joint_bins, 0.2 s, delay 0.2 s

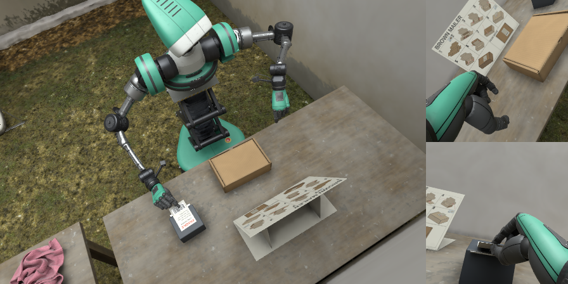R joints 19 57 -20 90 47 14 33, 642 -345 878, 77 43 -48, 59 -18 79, 0, tips 15 41 123, 17 50 125, 7 44 66, -9 40 59, -21 40 54. L joints 67 79 -48 124 78 -66 18, 485 251 950, 0 1 -100, -90 43 0, 32, tips 15 -15 124, 15 -79 125, 7 -44 74, -10 -40 66, -22 -39 60. Torso joints 197. Base. Camera 1154 -245 2049, -53 13 -84, 43 90 -13

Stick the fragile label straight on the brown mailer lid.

124 133 142 140 132 114 128 0 128 128 128 128 128 128 128 128 128 128 128 128 128 128 127 128 128 128 128 128 128 128 84 128 128 128 128 128 128 128 128 128 128 128 128 128 128 128 128 128 128 128
